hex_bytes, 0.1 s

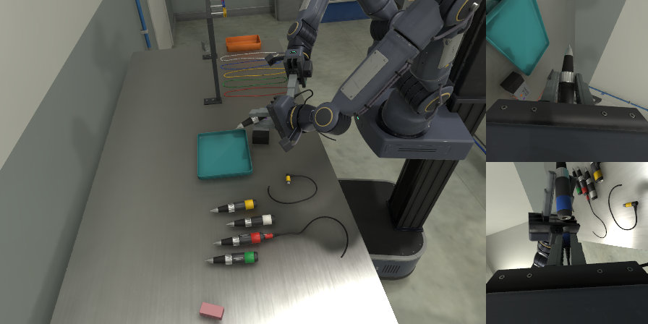R 105 506 767, -22 36 -91, 25 92 30, 11. L 10 542 727, -75 36 55, -38 -92 9, 25. Camera 1592, -4 70 72, 100 5 0

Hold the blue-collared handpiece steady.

81B80081A800800800FFF8018037F3800800800FF6
